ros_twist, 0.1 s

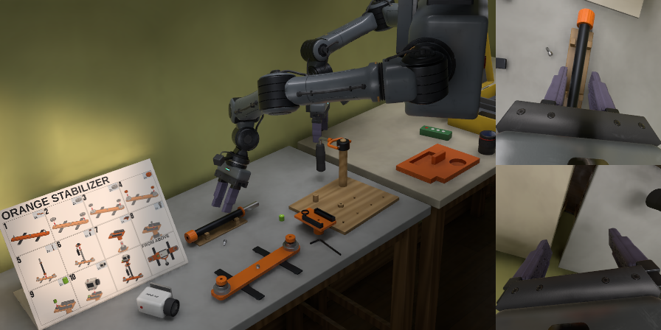R 395 -309 104, 0 0 -100, 0 100 0, 94. L 583 176 78, 26 43 -87, 85 -53 0, 36. Base. Camera -32 1708 1049, 29 -84 -46, -95 -30 -6

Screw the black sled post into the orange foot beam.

right_twist: {linear: {x: 0.000, y: 0.000, z: 0.000}, angular: {x: 0.00, y: 0.00, z: 0.00}}
right_gripper: {position: 0.094}
left_twist: {linear: {x: 0.042, y: 0.064, z: -0.121}, angular: {x: 0.00, y: 0.00, z: 0.00}}
left_gripper: {position: 0.036}
cmd_vel: {linear: {x: 0.000, y: 0.000}, angular: {z: 0.00}}
